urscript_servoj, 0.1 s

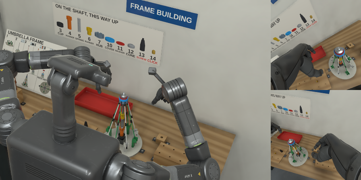R joints 60 27 -28 118 50 -101 68, 489 -93 381, 4 50 -87, 100 -9 0, 5, tips 15 32 124, 16 61 125, 6 43 74, -10 41 66, -22 40 59. L joints 101 49 -92 104 69 -66 64, 547 178 313, 0 -15 -99, -100 0 0, 47, tips 15 -5 123, 15 -90 124, 6 -43 74, -10 -41 65, -21 -39 59. Torso joints 279. Base. Camera -572 -457 1247, 74 32 -59, 44 -90 6
servoj([1.0444, 0.4753, -0.4857, 2.0542, 0.8646, -1.7599, 1.1814]) # right
rq_move(242) # right
set_thumb([0.015, 0.032, 0.124]) # right
set_index([0.016, 0.061, 0.125]) # right
set_middle([0.006, 0.043, 0.074]) # right
set_ring([-0.010, 0.041, 0.066]) # right
set_little([-0.022, 0.040, 0.059]) # right
servoj([1.7649, 0.8594, -1.6079, 1.8205, 1.1959, -1.1520, 1.1099]) # left
rq_move(131) # left
set_thumb([0.015, -0.005, 0.123]) # left
set_index([0.015, -0.090, 0.124]) # left
set_middle([0.006, -0.043, 0.074]) # left
set_ring([-0.010, -0.041, 0.065]) # left
set_little([-0.021, -0.039, 0.059]) # left
set_torso([0.279])
set_base([0.000, 0.000, 0.0000])

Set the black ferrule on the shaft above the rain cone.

set_thumb([0.015, 0.033, 0.124]) # right
set_little([-0.021, 0.040, 0.059]) # right
servoj([1.7650, 0.8575, -1.6085, 1.8197, 1.1954, -1.1537, 1.1110]) # left
rq_move(129) # left
set_thumb([0.015, -0.003, 0.123]) # left
set_middle([0.006, -0.043, 0.075]) # left
set_ring([-0.010, -0.041, 0.066]) # left
